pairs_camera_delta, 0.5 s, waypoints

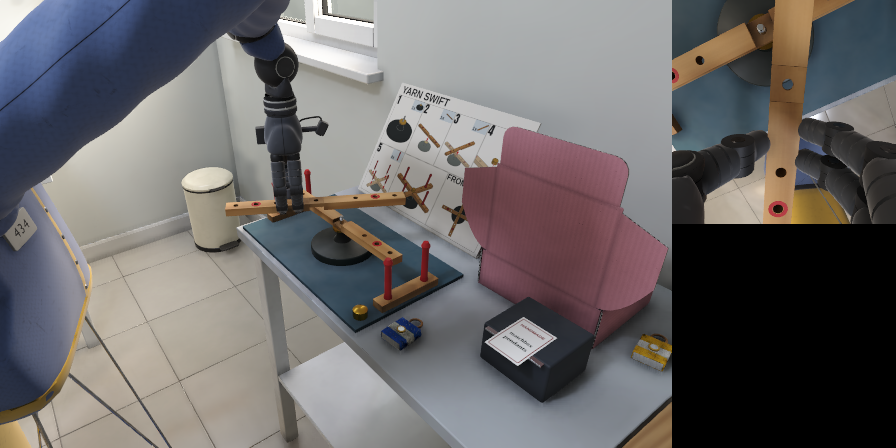R -93 -49 1008, 4 87 49, 11 48 -87, 22, tips 0 -23 176, 15 21 178, -15 21 178. Base. Camera 617, -4 -86 -50

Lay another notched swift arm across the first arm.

position x=+54 y=+25 z=+26 rotation rx=-1.5 ry=-22.0 rz=-13.2 grip=-15 thumb thumb_x=+0 thumb_y=+27 thumb_z=-12 index index_x=+0 index_y=-20 index_z=-8 middle middle_x=+0 middle_y=-20 middle_z=-8 | base forward=+0 left=+0 turn_left=+0.0
